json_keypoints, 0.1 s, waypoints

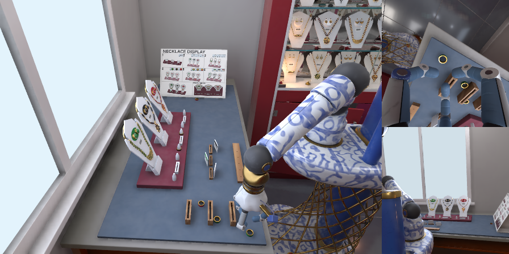R 422 401 926, 0 0 -100, 100 0 0, 28, tips 0 -22 133, 19 11 133, -19 11 133. Base. Camera 563 904 1602, 5 -83 -55, -100 -6 -1
{"arm": {"points": [422.4, 401.5, 1045.9, 398.0, 401.3, 925.9, 446.3, 401.0, 925.8], "thumb": [0.0, -22.2, 132.8], "index": [19.0, 10.8, 132.6], "middle": [-19.3, 11.3, 132.8]}, "base": [0.0, 0.0, 0.000]}

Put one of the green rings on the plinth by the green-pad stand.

{"arm": {"points": [414.8, 411.7, 1036.2, 390.8, 412.1, 916.3, 438.4, 411.9, 916.2], "thumb": [0.0, -21.9, 132.3], "index": [19.1, 10.9, 132.8], "middle": [-19.3, 11.4, 132.9]}, "base": [0.0, 0.5, 0.000]}
